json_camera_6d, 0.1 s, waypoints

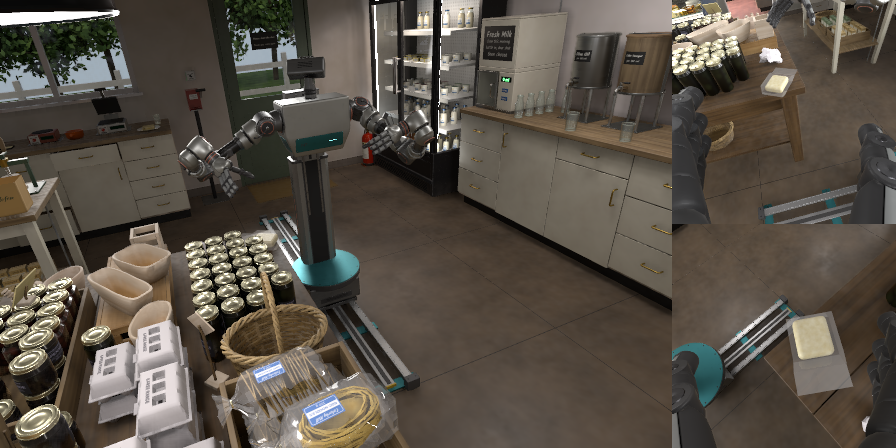R -389 -166 1738, 75 65 10, -28 46 -84, 126, tips 0 -84 140, 23 82 142, 0 82 142, -23 82 142. L 142 -328 1762, -88 48 -2, -14 -22 97, 126, tips 0 76 145, 23 -74 147, 0 -74 147, -23 -74 147. Base. Camera 830, -8 -90 -44
{"right": {"position": [-0.389, -0.166, 1.738], "rotation": [0.598, -0.602, -0.529, -0.284, 0.458, -0.842], "gripper": 0.126, "thumb": [0.000, -0.084, 0.140], "index": [0.023, 0.082, 0.142], "middle": [0.000, 0.082, 0.142], "ring": [-0.023, 0.082, 0.142]}, "left": {"position": [0.142, -0.328, 1.762], "rotation": [-0.455, -0.852, -0.260, -0.141, -0.219, 0.965], "gripper": 0.126, "thumb": [0.000, 0.076, 0.145], "index": [0.023, -0.074, 0.147], "middle": [0.000, -0.074, 0.147], "ring": [-0.023, -0.074, 0.147]}, "base": [0.000, 0.000, 0.000]}

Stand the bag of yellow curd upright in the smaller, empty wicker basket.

{"right": {"position": [-0.387, -0.120, 1.722], "rotation": [0.677, -0.565, -0.471, -0.227, 0.449, -0.864], "gripper": 0.126, "thumb": [0.000, -0.082, 0.141], "index": [0.023, 0.080, 0.143], "middle": [0.000, 0.080, 0.143], "ring": [-0.023, 0.080, 0.143]}, "left": {"position": [0.142, -0.328, 1.762], "rotation": [-0.455, -0.852, -0.260, -0.141, -0.219, 0.965], "gripper": 0.126, "thumb": [0.000, 0.076, 0.145], "index": [0.023, -0.074, 0.147], "middle": [0.000, -0.074, 0.147], "ring": [-0.023, -0.074, 0.147]}, "base": [0.000, 0.000, 0.000]}
